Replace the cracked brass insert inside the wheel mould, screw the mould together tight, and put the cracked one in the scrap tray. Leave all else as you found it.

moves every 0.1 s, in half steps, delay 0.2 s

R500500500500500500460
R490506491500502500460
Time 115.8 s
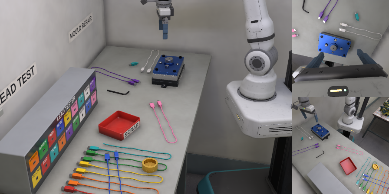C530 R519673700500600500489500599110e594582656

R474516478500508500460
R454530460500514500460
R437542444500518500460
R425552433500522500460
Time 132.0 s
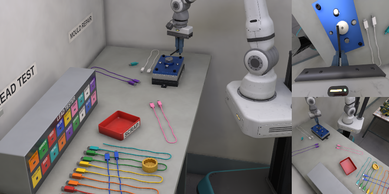C530 R538697706500600501415500553005e596582660

R423508515500516500500
R442506511502514500500
R459504509500510502500
R481500504
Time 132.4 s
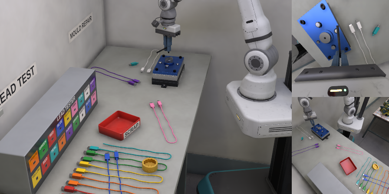C530 R523697708501600500422501563005e586586665

R494500501
hold
hold
hold
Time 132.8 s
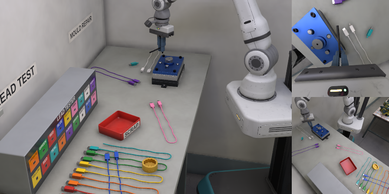C530 R517697709500600500425500566005e582588666

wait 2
R505508505500508500500
R510516509500514500500
R508514508500512500500
hold
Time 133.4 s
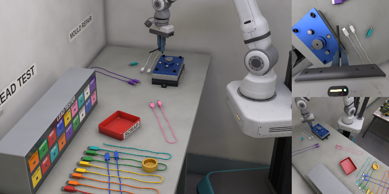C530 R517698710500600500426500567005e582588667

hold
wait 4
R500502500
R500504500
R500508500
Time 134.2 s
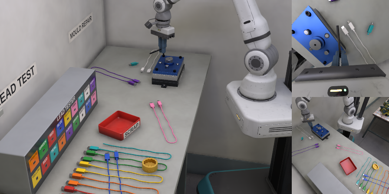C530 R518700711500600500430500571005e582588667

R500512500
R500510500
hold
hold
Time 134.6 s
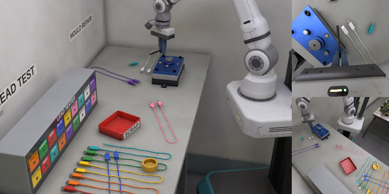C530 R518701711500600500430500571005e581589668

R500502500500482500500
R502502499500462500500
R502502499500444500500
R504502499500430500500
